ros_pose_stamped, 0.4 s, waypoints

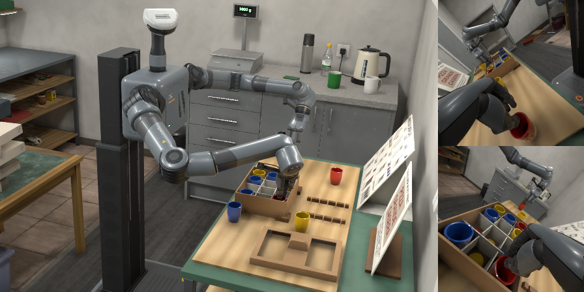R 583 -158 77, -7 8 -99, -7 99 9, 0, tips 17 38 123, 24 52 125, 6 51 124, -14 43 56. L 534 298 90, -6 -3 -100, 1 100 -3, 16, tips 17 -31 124, 25 -63 125, 6 -64 125, -13 -40 67. Base. Camera 824 -1721 878, -27 89 -37, 95 31 5
right_pose: {position: {x: 0.5828, y: -0.1576, z: 0.0771}, orientation: {x: 0.035, y: -0.998, z: -0.043, w: 0.033}}
right_gripper: {position: 0.0000}
right_thumb: {thumb_x: 0.0167, thumb_y: 0.0381, thumb_z: 0.1230}
right_index: {index_x: 0.0239, index_y: 0.0525, index_z: 0.1251}
right_middle: {middle_x: 0.0056, middle_y: 0.0511, middle_z: 0.1242}
right_ring: {ring_x: -0.0135, ring_y: 0.0427, ring_z: 0.0564}
left_pose: {position: {x: 0.5341, y: 0.2981, z: 0.0903}, orientation: {x: -0.007, y: -0.999, z: 0.017, w: 0.031}}
left_gripper: {position: 0.0164}
left_thumb: {thumb_x: 0.0168, thumb_y: -0.0308, thumb_z: 0.1240}
left_index: {index_x: 0.0250, index_y: -0.0632, index_z: 0.1248}
left_middle: {middle_x: 0.0056, middle_y: -0.0641, middle_z: 0.1252}
left_ring: {ring_x: -0.0131, ring_y: -0.0400, ring_z: 0.0667}
base: {forward: 0.0000, left: 0.0000, turn_left: 0.000}

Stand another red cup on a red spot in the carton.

right_pose: {position: {x: 0.5830, y: -0.1573, z: 0.0788}, orientation: {x: 0.035, y: -0.998, z: -0.043, w: 0.033}}
right_gripper: {position: 0.0060}
right_thumb: {thumb_x: 0.0165, thumb_y: 0.0317, thumb_z: 0.1231}
right_index: {index_x: 0.0245, index_y: 0.0622, index_z: 0.1255}
right_middle: {middle_x: 0.0056, middle_y: 0.0595, middle_z: 0.1241}
right_ring: {ring_x: -0.0135, ring_y: 0.0422, ring_z: 0.0584}
left_pose: {position: {x: 0.5334, y: 0.2975, z: 0.0717}, orientation: {x: -0.007, y: -0.999, z: 0.017, w: 0.031}}
left_gripper: {position: 0.0004}
left_thumb: {thumb_x: 0.0168, thumb_y: -0.0396, thumb_z: 0.1240}
left_index: {index_x: 0.0237, index_y: -0.0544, index_z: 0.1249}
left_middle: {middle_x: 0.0056, middle_y: -0.0549, middle_z: 0.1250}
left_ring: {ring_x: -0.0132, ring_y: -0.0403, ring_z: 0.0660}
